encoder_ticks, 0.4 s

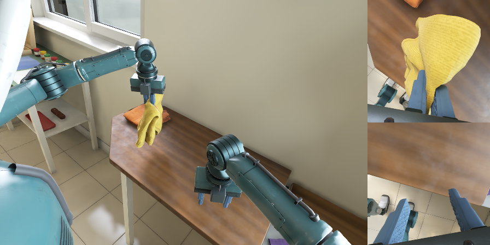R joints 90 43 -88 111 81 -88 38, 455 -154 132, 17 0 -99, 50 -86 8, 57. L joints 87 32 -66 74 77 -104 69, 578 213 221, 13 -1 -99, 50 -86 7, 8. Torso joints 355. Base. Camera 97 -248 614, 70 44 -56, 60 -79 12
3067,2535,1047,3312,2974,1046,2475,57,3041,2418,1293,2894,2921,860,2828,8,355,0,0,2048

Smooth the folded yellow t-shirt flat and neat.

3066,2536,1046,3312,2974,1047,2475,57,3042,2429,1293,2890,2917,863,3016,7,355,0,0,2048
